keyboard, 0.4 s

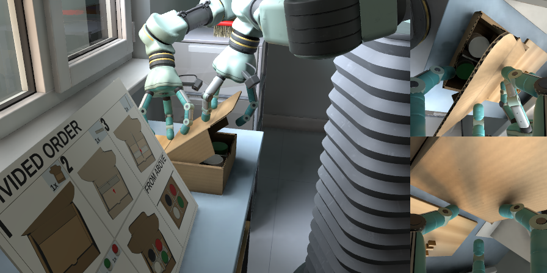R -76 380 878, 12 84 -53, -2 -53 -85, 67, tips 0 -40 146, 36 21 146, -36 21 147. L 40 326 863, -26 96 6, -66 -13 -74, 74, tips 0 45 146, 40 -23 147, -38 -22 146. Base. Camera 1199, 1 41 91, 100 -2 0

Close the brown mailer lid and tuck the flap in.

R> z5 thumb 0 -1 0 L> d2 r56 z10 thumb 0 6 0 index 6 -4 1 middle -8 -3 1
